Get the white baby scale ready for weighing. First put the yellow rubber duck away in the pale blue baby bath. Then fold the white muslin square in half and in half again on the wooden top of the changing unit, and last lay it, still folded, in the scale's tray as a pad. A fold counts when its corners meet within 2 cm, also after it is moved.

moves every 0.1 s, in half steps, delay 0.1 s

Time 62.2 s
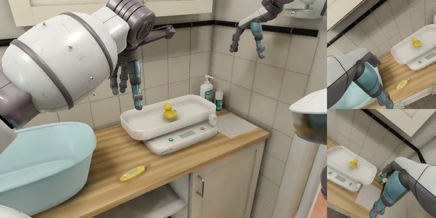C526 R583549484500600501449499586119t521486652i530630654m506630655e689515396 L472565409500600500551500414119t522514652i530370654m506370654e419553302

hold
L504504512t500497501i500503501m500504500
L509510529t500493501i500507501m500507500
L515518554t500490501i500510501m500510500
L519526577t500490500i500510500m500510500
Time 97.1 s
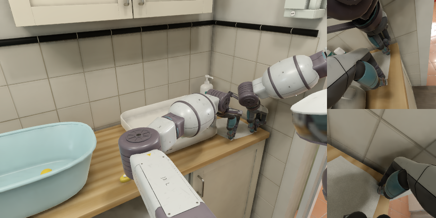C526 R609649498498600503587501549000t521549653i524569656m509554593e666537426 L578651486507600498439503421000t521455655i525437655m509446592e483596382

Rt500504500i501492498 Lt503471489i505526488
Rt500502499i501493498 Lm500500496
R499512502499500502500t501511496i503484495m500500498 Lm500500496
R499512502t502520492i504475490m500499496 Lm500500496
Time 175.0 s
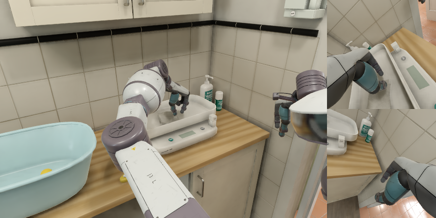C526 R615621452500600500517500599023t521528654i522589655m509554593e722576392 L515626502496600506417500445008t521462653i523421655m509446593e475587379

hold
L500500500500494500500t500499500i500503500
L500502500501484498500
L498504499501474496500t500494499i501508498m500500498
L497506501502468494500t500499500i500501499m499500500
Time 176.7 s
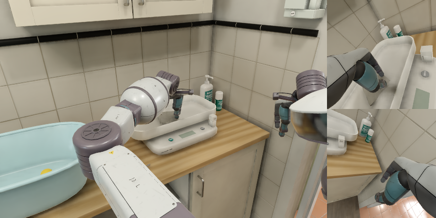C526 R615621452500600500517500599023t521528654i522589655m509554593e722576392 L514630504502599510482511402003t521459653i524425655m508446593e459583369

L502500501
hold
hold
hold
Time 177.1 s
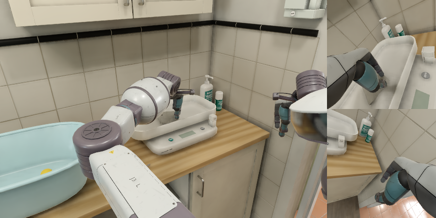C526 R615621452500600500517500599023t521528654i522589655m509554593e722576392 L514630504502599510483510402003t521459653i524425655m508446593e459583369

L499510502497500501500
L499522504496498501500
L501526503496498501500
L499524502
L498520499
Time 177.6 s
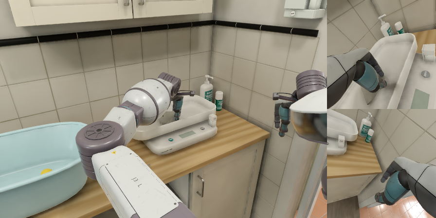C526 R615621452500600500517500599023t521528654i522589655m509554593e722575392 L514634504502600508484508402003t521459653i524425655m508446593e461585370

L498518499
L500514500
hold
hold
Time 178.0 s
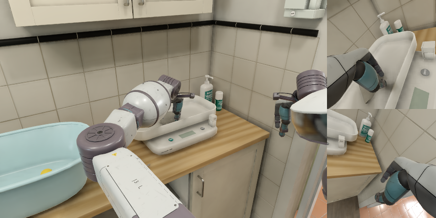C526 R615621452500600500517500599023t521528654i522589655m509554593e722576392 L514635504502600507484508402002t521458653i524425655m508446593e461586370

L499510502t501499500i500503500
Lt501497499i500504499m500500499
Lt501489497i501511496m500500497
Lt502481494i503518493m500501496
Lt502479493i503519492m501500496
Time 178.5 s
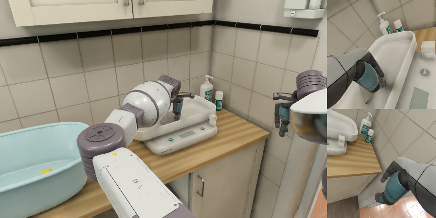C526 R615621452500600500517500599023t521528654i522589655m509554593e722576392 L514636504502600507484507402000t522452651i525434653m508446591e461586370

Lt502484494m501500496
Lm500500496
Li503514494m500500496
Lm500500496
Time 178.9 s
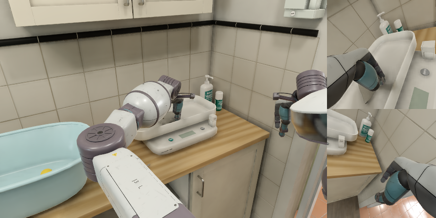C526 R615621452500600500517500599023t521528654i522589655m509554593e722576392 L514636504502600507484508402000t521449651i525435652m509446586e461586370

Li503515494m500500496
L499504502m500500496
L499498502m500499497
L499492502
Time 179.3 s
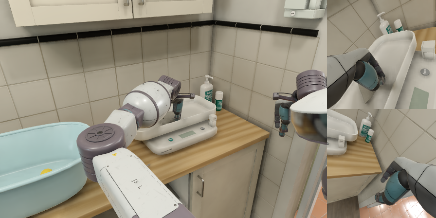C526 R615621452500600500517500599023t521528654i522589655m509554593e722576392 L514636504502600507484508402000t522449651i527435653m509446581e461586370

L499488502t502491497i501509496m500500502
L500482500t500501500i499499500m500500507
L496476499t500511502i498488502m500500507e498482499
L492472499t500508502i498491502m500500508
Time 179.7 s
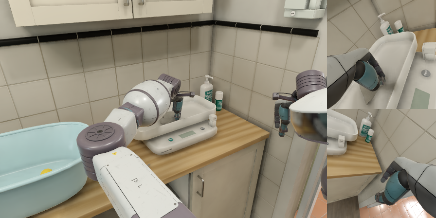C526 R615621452500600500517500599023t521528654i522589655m509554593e722576392 L514633504502600508484508402000t522451651i526433653m509446585e461584370

L484468498t500509502i498491502m500500507
L479464499t500508501i498493501
L477466498i499495500
L482474498
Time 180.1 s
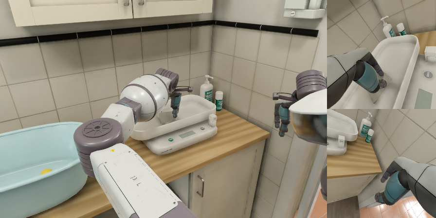C526 R615621452500600500517500599023t521528654i522589655m509554593e722576392 L510626504502600508484508402008t522462653i523421655m509446593e459581369

L488486498
hold
hold
hold
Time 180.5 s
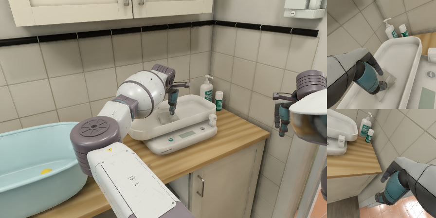C526 R615621452500600500517500599023t521528654i522589655m509554593e722576392 L508624504502600508484508402011t522464653i523420655m509445593e459580368

L496482492t500503500i500497500
L490462481t500506500i499493500e484476486
L482440468t500509500i499491500e471464473
L476430453503502499500t500501500i499500500e458464462
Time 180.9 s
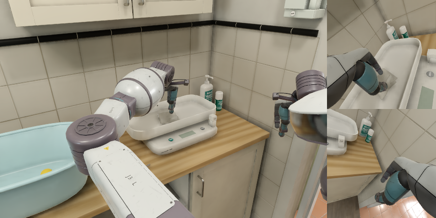C526 R615621452500600500517500599023t521528654i522589655m509554593e722576392 L506617500501600508484508402020t521470653i523413655m509445593e456576366

L472430435507506498500t500501500i499500500
L467438420511508498500t500503500i499497500
L463446408512510496500t500508500i499492500
L462450404513512494500t500510500i499490500e419500405
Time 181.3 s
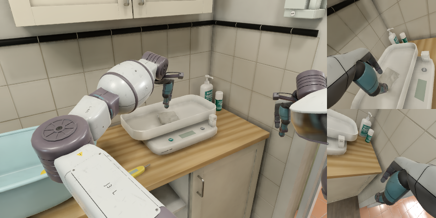C526 R615621452500600500517500599023t521528654i522589655m509554593e722576392 L500603485503599515479516404025t521474653i522410655m509445593e441573351

L462452404515512495500t500511500i499489500
L466456409514512496500t500511500i500489500
L473466427510510497500t500510500i500491500
L480478448506508496500t500506500
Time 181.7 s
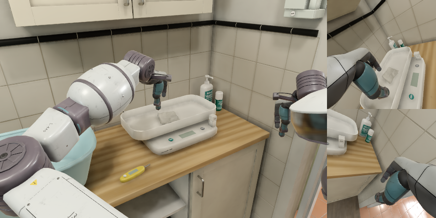C526 R615621452500600500517500599023t521528654i522589655m509554593e722576392 L493594467507596525472526408046t521487653i521396655m509445593e428574333

L490490473
L497498490
hold
hold
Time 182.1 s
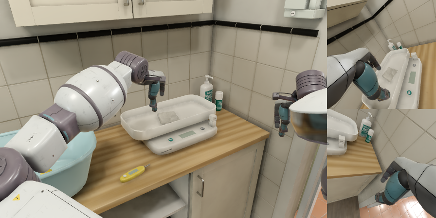C526 R615621452500600500517500599023t521528654i522589655m509554593e722575392 L492593464509596526471528408049t521490653i521394655m509445593e425575329

hold
hold
L499500502
hold
hold
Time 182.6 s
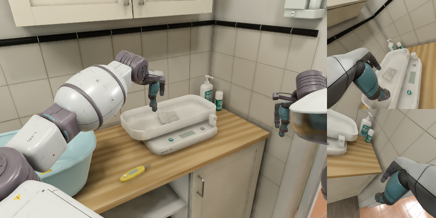C526 R615621452500600500517500599023t521528654i522589655m509554593e722576392 L492593464509596526471527408049t521490653i521394655m509445593e426575329

L500498500
hold
hold
hold
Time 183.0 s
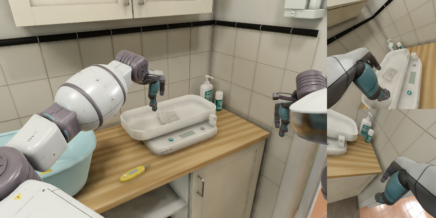C526 R615621452500600500517500599023t521528654i522589655m509554593e722576392 L492592464509596526471527408049t521490653i521394655m509445593e426575329

hold
hold
hold
hold
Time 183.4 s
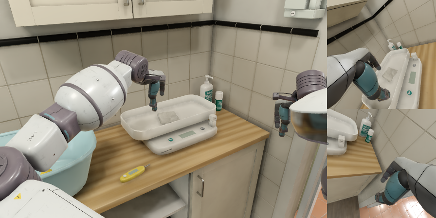C526 R615621452500600500517500599023t521528654i522589655m509554593e722576392 L492592464509596526471527408049t521490653i521394655m509445593e426575329

hold
hold
hold
hold
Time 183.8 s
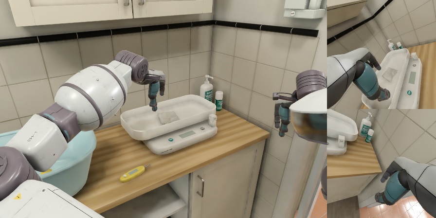C526 R615621452500600500517500599023t521528654i522589655m509554593e722576392 L492592464509596526471527408049t521490653i521394655m509445593e426575329

done
